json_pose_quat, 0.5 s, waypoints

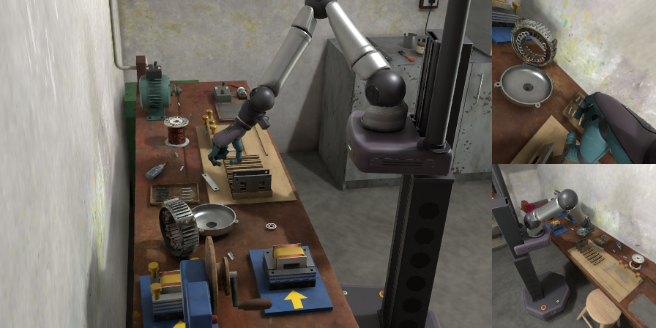R 521 3 126, 3 1 -100, 92 38 4, 14, tips 17 27 107, 17 68 108, 6 43 74, -10 40 66, -21 39 59. Base. Camera 387 1650 994, 4 -89 -46, -100 -5 2
{"arm": {"position": [0.521, 0.003, 0.126], "rotation": [0.011, 0.555, 0.832, 0.015], "gripper": 0.014, "thumb": [0.017, 0.027, 0.107], "index": [0.017, 0.068, 0.108], "middle": [0.006, 0.043, 0.074], "ring": [-0.010, 0.040, 0.066], "little": [-0.021, 0.039, 0.059]}, "base": [0.000, 0.000, 0.000]}

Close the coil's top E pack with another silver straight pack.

{"arm": {"position": [0.578, -0.094, 0.071], "rotation": [0.013, 0.527, 0.850, 0.017], "thumb": [0.017, 0.026, 0.107], "little": [-0.021, 0.039, 0.060]}}
